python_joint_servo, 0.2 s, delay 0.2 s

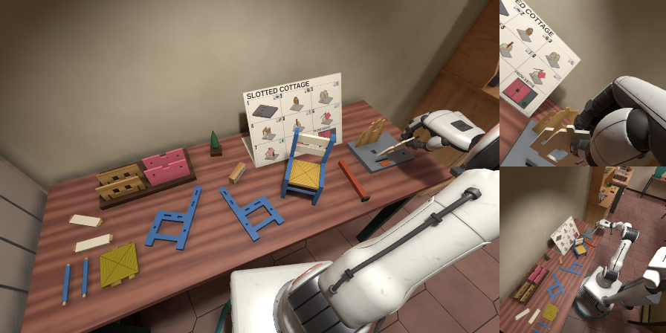R joints 67 26 99 56 75 -149, 512 -461 184, 49 -3 -87, 85 23 47, 1, tips 21 54 176, 34 76 178, 9 76 178, -14 61 79, -31 59 72. Torso joints 485. Base. Camera 16 146 726, 63 -6 -78, -10 -99 0
arm.servo_j([1.166, 0.452, 1.730, 0.984, 1.315, -2.595])
arm.gripper.move(0.001)
arm.move_thumb(0.021, 0.054, 0.176)
arm.move_index(0.034, 0.076, 0.178)
arm.move_middle(0.009, 0.076, 0.178)
arm.move_ring(-0.014, 0.061, 0.079)
arm.move_little(-0.031, 0.059, 0.072)
torso.move(0.485)
base.move(0.000, 0.000, 0.000)

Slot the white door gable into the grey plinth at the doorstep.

arm.servo_j([1.162, 0.470, 1.748, 1.015, 1.287, -2.629])
arm.gripper.move(0.000)
arm.move_thumb(0.022, 0.070, 0.171)
arm.move_index(0.032, 0.070, 0.175)
arm.move_middle(0.008, 0.069, 0.174)
arm.move_ring(-0.014, 0.062, 0.079)
